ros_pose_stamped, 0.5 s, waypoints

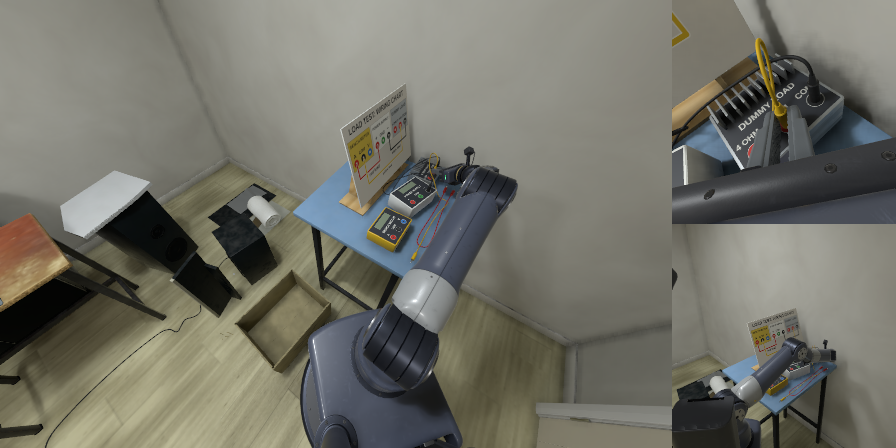R 649 -478 66, 85 15 -50, 17 -99 0, 11. Base. Camera 14 132 687, 59 -15 -79, -25 -97 0
pose: {position: {x: 0.6492, y: -0.4776, z: 0.0656}, orientation: {x: -0.863, y: -0.075, z: -0.498, w: 0.043}}
gripper: {position: 0.0107}
base: {forward: 0.0000, left: 0.0000, turn_left: 0.000}

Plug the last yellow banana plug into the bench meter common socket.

pose: {position: {x: 0.6490, y: -0.4779, z: 0.0664}, orientation: {x: -0.862, y: -0.075, z: -0.499, w: 0.044}}
gripper: {position: 0.0257}
base: {forward: 0.0000, left: 0.0001, turn_left: 0.000}
